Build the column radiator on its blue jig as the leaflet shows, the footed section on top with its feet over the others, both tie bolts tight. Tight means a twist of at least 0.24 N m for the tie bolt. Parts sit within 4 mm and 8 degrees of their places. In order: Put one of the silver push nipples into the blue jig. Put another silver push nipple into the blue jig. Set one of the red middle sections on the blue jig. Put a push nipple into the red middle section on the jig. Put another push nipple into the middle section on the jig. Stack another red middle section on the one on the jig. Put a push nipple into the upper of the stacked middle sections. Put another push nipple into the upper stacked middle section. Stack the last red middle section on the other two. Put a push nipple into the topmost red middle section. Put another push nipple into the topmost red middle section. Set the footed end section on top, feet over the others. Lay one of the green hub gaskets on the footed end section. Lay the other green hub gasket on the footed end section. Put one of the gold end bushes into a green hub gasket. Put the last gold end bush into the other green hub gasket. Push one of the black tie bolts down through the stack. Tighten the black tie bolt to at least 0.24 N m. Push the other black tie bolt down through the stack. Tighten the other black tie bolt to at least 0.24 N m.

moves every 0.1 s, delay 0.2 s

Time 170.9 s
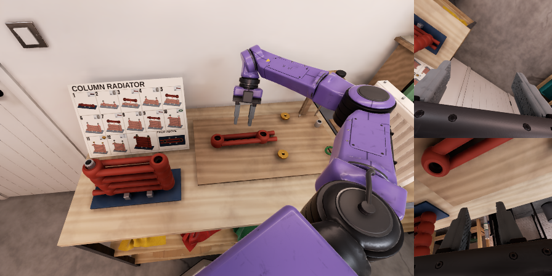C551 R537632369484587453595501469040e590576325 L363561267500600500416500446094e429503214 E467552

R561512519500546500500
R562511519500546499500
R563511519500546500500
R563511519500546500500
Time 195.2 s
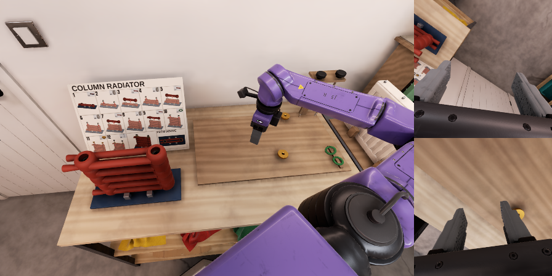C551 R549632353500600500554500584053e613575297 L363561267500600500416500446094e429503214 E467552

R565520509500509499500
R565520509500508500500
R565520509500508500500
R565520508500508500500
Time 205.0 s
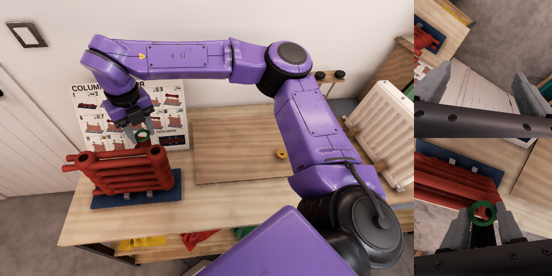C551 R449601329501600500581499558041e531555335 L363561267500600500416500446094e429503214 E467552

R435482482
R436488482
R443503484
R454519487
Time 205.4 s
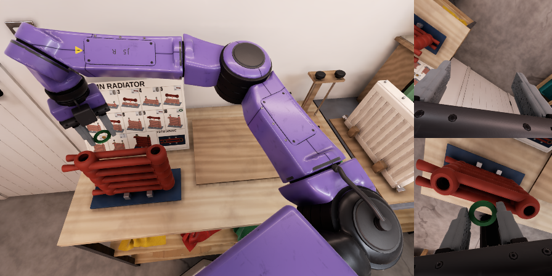C551 R427595323502600500581499558041e509551324 L363561267500600500416500446094e429503214 E467552

R470531493
R484533498
R495524502
hold
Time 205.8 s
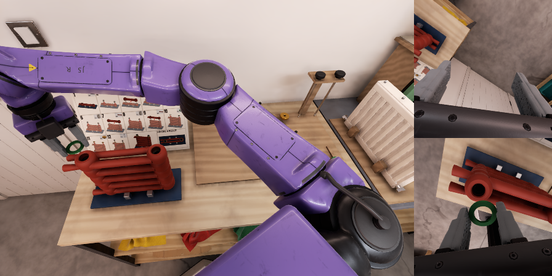C551 R414602319501600500581499559041e497556316 L364561267500600500416500446094e430503215 E467552

R500503502500500501500
hold
hold
R497509504
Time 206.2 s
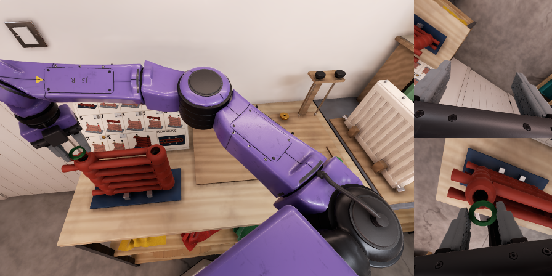C551 R414606319500600500581500558041e497558316 L363561267500600500416500446094e429503214 E467552

R494518508
R494525508
R495523506
R498516502
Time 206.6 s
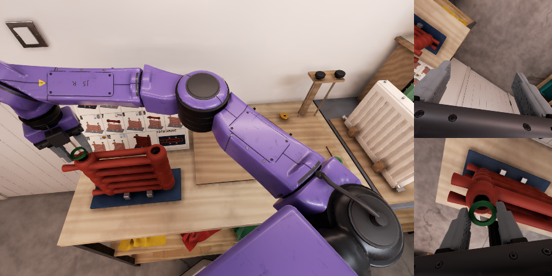C551 R412610321500600500581500558041e496561316 L363561267500600500416500446094e429503214 E467552

R500508501500500500515
R501502500500500500512
hold
R499500500
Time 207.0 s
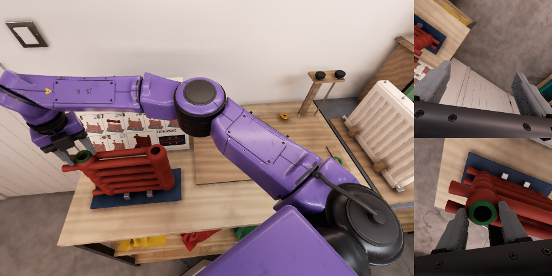C551 R412614322500600500581500558052e495563316 L363561267500600500416500446094e429503215 E467552

hold
hold
hold
R501486500
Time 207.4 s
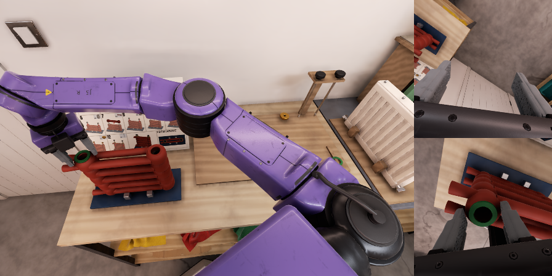C551 R412615322500600500581500558053e495563316 L364561267500600500416500446094e429503215 E467552

R502471500
R506454501
R513447502
R527454507
R541469510
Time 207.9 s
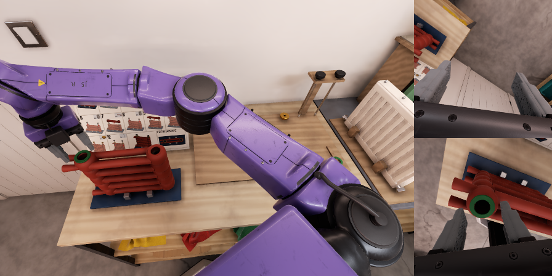C551 R413604322500600500581500558053e497556315 L364561267500600500416500446094e429503214 E467552

R554490515
R561506517
R565516518
R565520517
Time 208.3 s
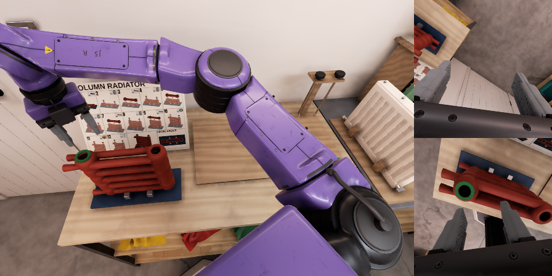C551 R426594325500600501581500558053e513552326 L364561267500600500416500446094e429503215 E467552

R565520517
R564521516e563515519
R565521516e564517514
R565521517
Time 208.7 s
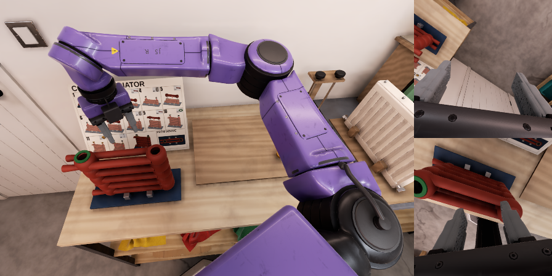C551 R448601331499600501581500559053e535555336 L363561267500600500416500446094e429503214 E467552

R565521517
R565521517
R565521516
R565521515
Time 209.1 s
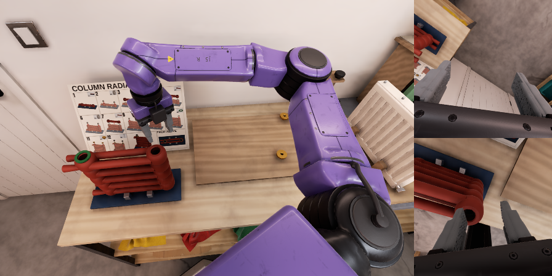C551 R471608337499600500581500558053e557561337 L363561267500600500416500446094e429503214 E467552

R565521514
R565521514
R565521513
R565521512
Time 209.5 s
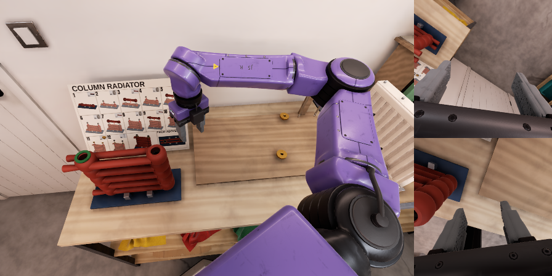C551 R493615342500600500581500558053e579565331 L363561267500600500416500446094e429503214 E467552

R565521511
R566521510
R566521509
R566521508
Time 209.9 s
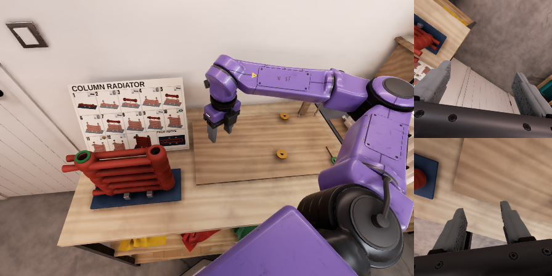C551 R515622346500600500581500558053e597570319 L363561267500600500416500446094e429503214 E467552

R567521508
R567521507
R567521506e527510451
R567521505e522505453
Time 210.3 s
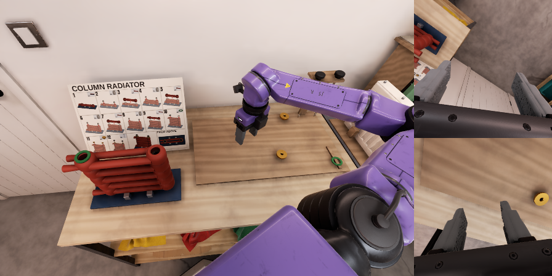C551 R537629349499600500581500558053e610576303 L363561267500600500416500446094e429503214 E467552

R567521505
R567521504
R566520503
R566520502
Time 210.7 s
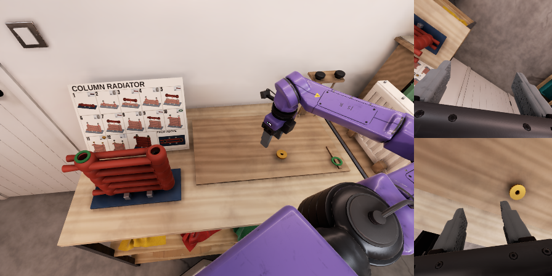C551 R560636351500600500581500559053e617577287 L363561267500600500416500446094e429503215 E467552

R566520501
R566520501
R566520500
R566519499500501500500
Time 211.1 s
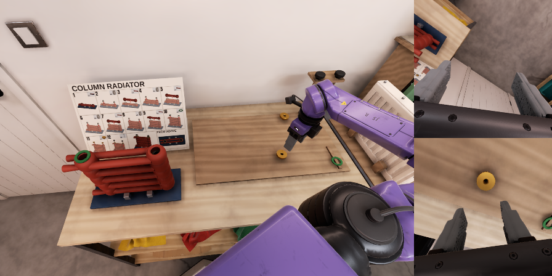C551 R583643351500600500581500559053e619578275 L363561267500600500416500446094e429503214 E467552

R566520498
R566520498
R565519498
R563519498
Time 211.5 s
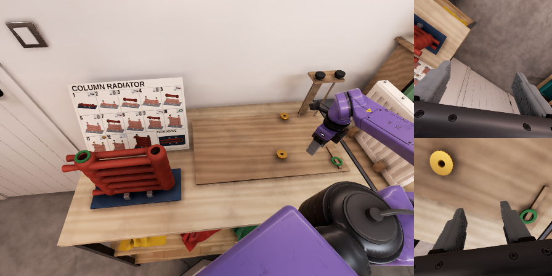C551 R606650351499600500582501558053e620579270 L363561267500600500416500446094e429503214 E467552

R554516498
R543513498
R525507499
R511503500
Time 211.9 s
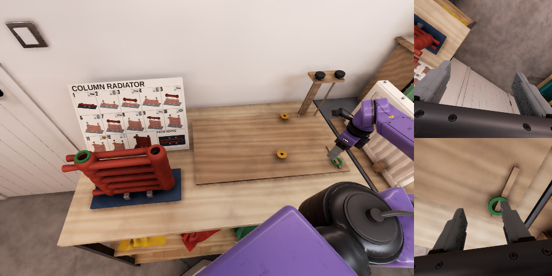C551 R627656350499600500582501558053e620580269 L363561267500600500416500446094e429503214 E467552

hold
hold
hold
hold
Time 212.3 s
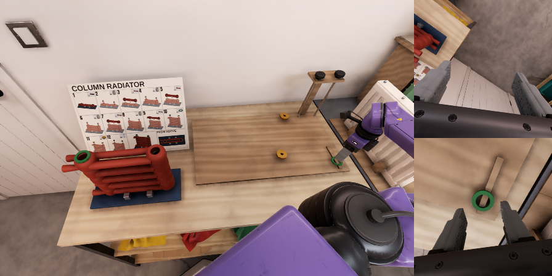C551 R632657350500600500582500558053e620580270 L363561267500600500416500446094e429503214 E467552

hold
R500512500
R500524500
R500533500
R500531500
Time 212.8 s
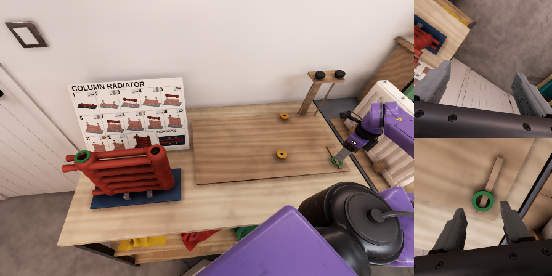C551 R632659350500600500582500558053e620581271 L363561267500600500416500446094e429503215 E467552

R500521500
hold
hold
R500499499500500500477
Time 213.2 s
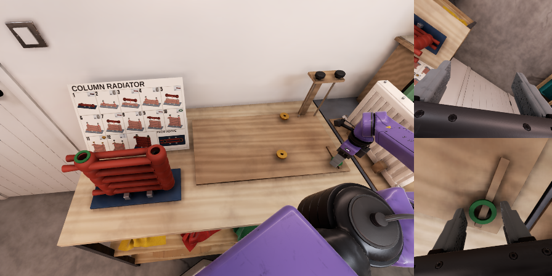C551 R631669350500600500582500558053e619584272 L363561267500600500416500446094e429503214 E467552

hold
hold
hold
hold
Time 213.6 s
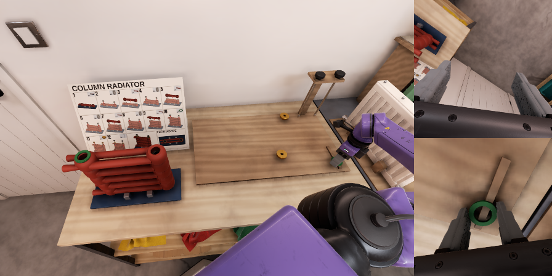C551 R632669350500600500582500558041e619584273 L363561267500600500416500446094e429503215 E467552

hold
R500488499
R499476499
R487466500
R472466500
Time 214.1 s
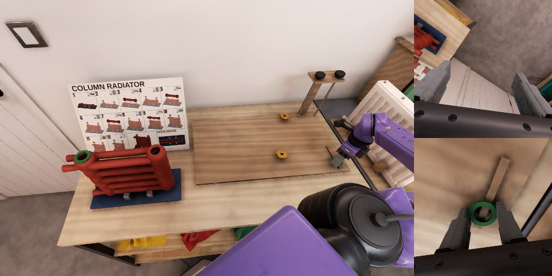C551 R632666350500600500582500558041e619583271 L363561267500600500416500446094e429503214 E467552

R454469501
R443473502
R436477503
R434479503
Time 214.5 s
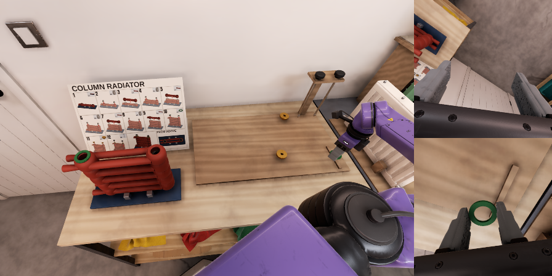C551 R619655350500600500582500558041e620580269 L363561267500600500416500446094e429503215 E467552

R433480502
R433480502
R433480502e498496522
R433480502e497496526
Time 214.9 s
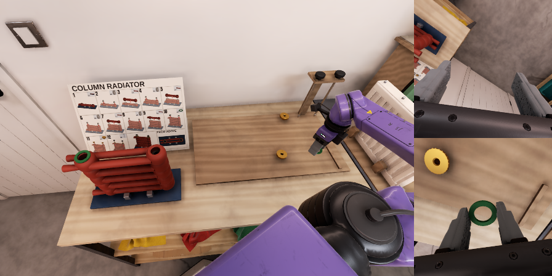C551 R596647351500600500582500558041e620579272 L363561267500600500416500446094e429503214 E467552

R433480501
R434480499
R434480497
R434480495
